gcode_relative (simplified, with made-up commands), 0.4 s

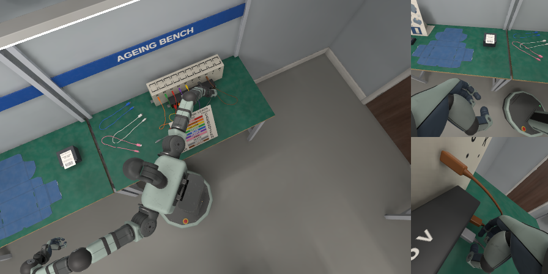R 22 -780 834, 22 -9 -97, -79 -60 -13, 10, tips 15 23 91, 14 56 92, 5 36 62, -8 34 55. L 445 425 1146, -58 -42 -70, -81 18 56, 9, tips 14 -24 90, 14 -55 92, 5 -36 62, -9 -34 55. Base. Camera -172 76 2523, 7 -29 -95, -95 -31 2

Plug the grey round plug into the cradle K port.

T1 G91 G1 X-14.4 Y33.4 Z56.7 A0.0 B-1.2 C4.9 S9.5
T2 G91 G1 X-0.1 Y-0.4 Z0.2 A0.0 B0.0 C0.0 S9.3
